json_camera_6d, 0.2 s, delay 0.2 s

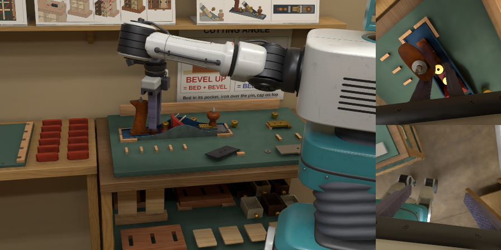R 667 -98 1173, -4 91 42, 96 15 -23, 128. L -108 -6 1471, -4 91 42, 26 -40 88, 27. Base. Camera 682, 4 -91 -42
{"right": {"position": [0.667, -0.098, 1.173], "rotation": [0.268, -0.397, 0.878, 0.963, 0.149, -0.227], "gripper": 0.128}, "left": {"position": [-0.108, -0.006, 1.471], "rotation": [-0.965, -0.146, 0.217, 0.258, -0.396, 0.881], "gripper": 0.027}, "base": [0.000, 0.000, 0.000]}

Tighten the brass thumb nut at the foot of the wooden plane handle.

{"right": {"position": [0.667, -0.097, 1.173], "rotation": [0.268, -0.397, 0.878, 0.963, 0.148, -0.227], "gripper": 0.128}, "left": {"position": [-0.109, -0.008, 1.474], "rotation": [-0.822, 0.208, -0.531, -0.569, -0.364, 0.737], "gripper": 0.027}, "base": [0.000, 0.000, 0.000]}
